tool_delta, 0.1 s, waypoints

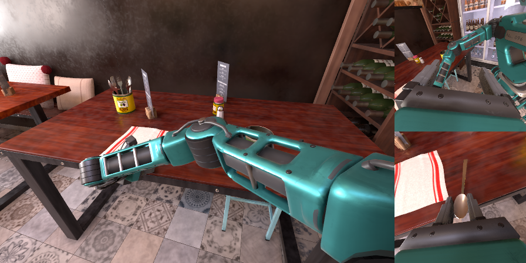R -179 435 464, 33 60 73, 91 0 -42, 33. L -268 114 133, 92 19 35, 28 32 -91, 94. Camera 1214, 0 53 85, 100 0 0

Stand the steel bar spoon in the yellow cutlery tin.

R516501488498500501467
